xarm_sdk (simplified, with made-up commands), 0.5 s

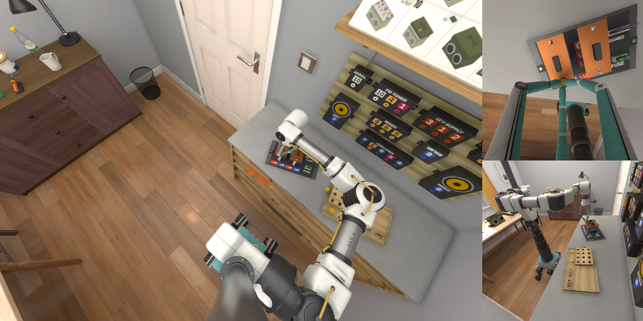R 544 154 105, 0 0 -100, -46 -89 0, 8, tips 0 -10 199, 9 6 199, -9 5 199. Base. Camera 51 35 1045, 31 26 -92, 63 -77 0
arm.set_servo_cartesian([544.2, 153.9, 105.3, 180.0, 0.2, -27.3])
arm.set_gripper_position(41)
arm.move_thumb(0.0, -10.3, 199.0)
arm.move_index(9.2, 5.8, 199.4)
arm.move_middle(-9.3, 5.2, 199.4)
base.move(0.0, 0.0, 0.0)

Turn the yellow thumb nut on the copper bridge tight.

arm.set_servo_cartesian([544.5, 153.2, 100.0, 180.0, 0.0, -78.8])
arm.set_gripper_position(32)
arm.move_thumb(0.0, -9.4, 198.5)
arm.move_index(7.5, 4.5, 198.9)
arm.move_middle(-7.3, 4.4, 198.6)
base.move(0.0, -0.1, 0.0)
